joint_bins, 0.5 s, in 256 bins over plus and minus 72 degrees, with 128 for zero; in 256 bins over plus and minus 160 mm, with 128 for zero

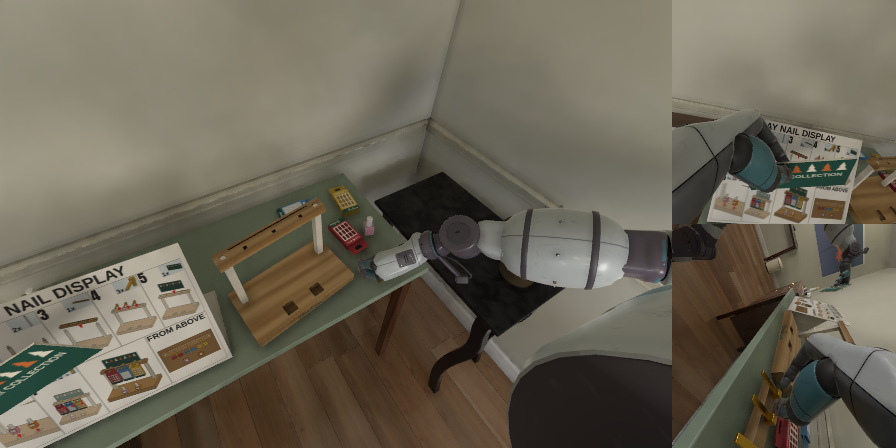R joints 20 73 -43 114 115 -21 -118, 510 -285 827, 63 17 -76, -13 99 11, 9, tips 21 37 154, 23 78 155, 9 54 93. L joints -27 40 45 137 79 -56 38, 406 393 1060, 22 -70 -68, -95 -31 1, 0, tips 22 -51 153, 25 -69 154, 9 -56 79. Torso joints 537. Base. Camera 140 -30 1511, 60 -25 -76, -38 -92 0

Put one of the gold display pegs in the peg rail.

128 127 128 127 128 127 127 19 128 128 128 128 128 128 128 128 128 128 128 128 128 128 128 128 0 128 128 128 128 128 128 128 128 128 128 128 128 128
